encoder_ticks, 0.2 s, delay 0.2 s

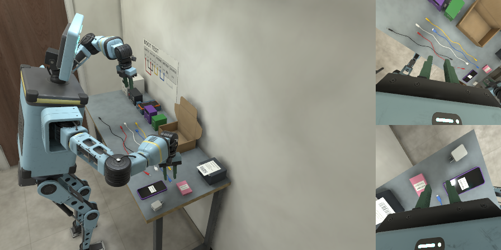R joints 96 75 -85 102 75 -96 134, 421 -502 966, -7 -26 -96, -96 27 0, 36. L joints 142 12 -94 90 118 -95 100, 420 9 1236, 10 4 -99, 39 -92 0, 29. Torso joints 476. Base. Camera -29 -1261 1907, 47 67 -57, 85 -53 7
3140,2897,1079,3214,2897,961,3567,36,3661,2187,984,3070,3386,965,3189,29,476,0,0,2048

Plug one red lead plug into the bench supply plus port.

3136,2894,1076,3211,2896,963,3567,36,3626,2247,887,3243,3300,1066,3425,29,477,0,0,2048
